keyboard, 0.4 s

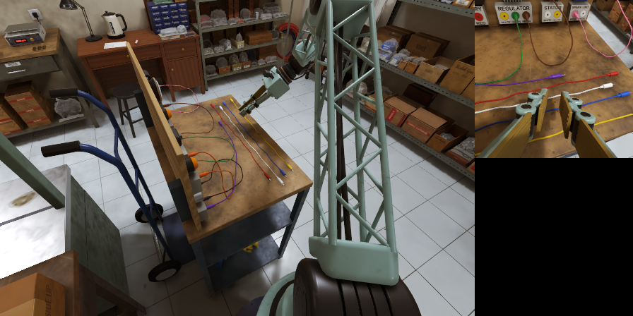R 33 649 951, -72 69 -7, -10 1 100, 24. Camera 1585, 0 73 69, 100 0 0

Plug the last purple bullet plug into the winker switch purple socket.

> a16 f5 s7 e13 j3
